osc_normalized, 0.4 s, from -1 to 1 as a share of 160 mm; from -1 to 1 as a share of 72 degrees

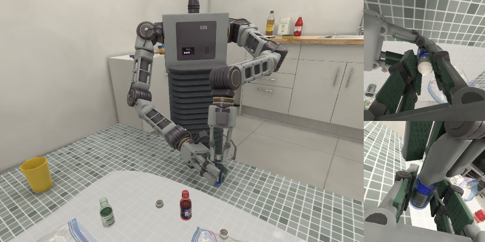R 772 -37 76, 87 48 -12, 49 -81 31, 30. L 746 -28 130, 35 -14 -93, 29 96 -3, 22. Camera 1274 -177 488, -91 7 -41, 9 100 -3

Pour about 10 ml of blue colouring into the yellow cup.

[0.000, 0.001, 0.000, 0.000, 0.000, 0.000, 0.64, -0.008, 0.009, 0.009, -0.171, 0.071, 0.457, 0.79]
